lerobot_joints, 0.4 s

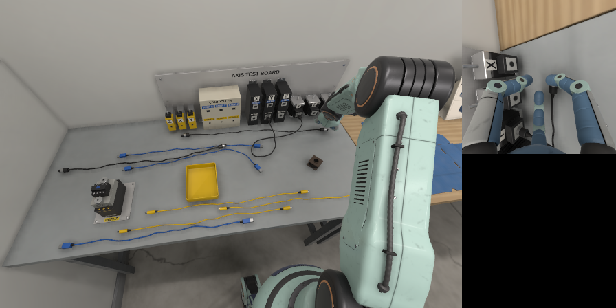R joints 23 48 86 -67 11 -97, 625 -337 905, 45 -43 -78, -59 52 -62, 26, tips 0 -21 147, 18 11 147, -18 11 147. Torso joints 299. Base. Head -8 54. Camera 43 200 1542, 58 -8 -81, -14 -99 0
{"j1.pos": 23.4, "j2.pos": 47.8, "j3.pos": 85.7, "j4.pos": -66.8, "j5.pos": 11.5, "j6.pos": -97.3, "grip.pos": 18, "thumb_x.pos": 0.0, "thumb_y.pos": -20.9, "thumb_z.pos": 146.7, "index_x.pos": 18.2, "index_y.pos": 11.0, "index_z.pos": 146.7, "middle_x.pos": -18.2, "middle_y.pos": 10.6, "middle_z.pos": 146.5, "t1.pos": 298.9, "forward.pos": 0.0, "left.pos": 0.0, "turn_left.pos": 0.0, "pan.pos": -8.0, "tilt.pos": 53.9}

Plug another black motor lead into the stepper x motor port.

{"j1.pos": 18.1, "j2.pos": 53.1, "j3.pos": 71.3, "j4.pos": -44.3, "j5.pos": 35.4, "j6.pos": -97.3, "grip.pos": 19, "thumb_x.pos": 0.0, "thumb_y.pos": -21.5, "thumb_z.pos": 146.6, "index_x.pos": 18.1, "index_y.pos": 10.8, "index_z.pos": 146.7, "middle_x.pos": -18.5, "middle_y.pos": 10.7, "middle_z.pos": 146.4, "t1.pos": 298.9, "forward.pos": 0.0, "left.pos": 0.0, "turn_left.pos": 0.0, "pan.pos": -8.0, "tilt.pos": 53.9}
